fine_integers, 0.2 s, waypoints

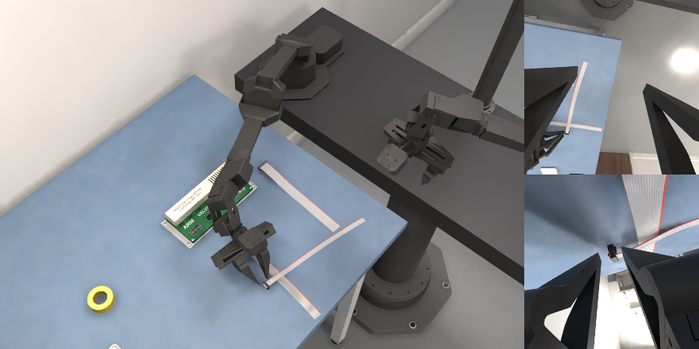R 627 -83 22, 11 68 -72, -98 20 4, 22. L 288 44 197, 2 4 -100, 9 99 4, 66. Camera 1034 296 1217, -42 -39 -82, -67 74 0
62721,-8321,2240,-15621,19426,6699,2190,28801,4418,19711,1444,31240,626,6600

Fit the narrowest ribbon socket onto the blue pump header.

62594,-8200,1874,-15659,19434,6716,1690,28786,4433,19629,1449,31232,644,6600
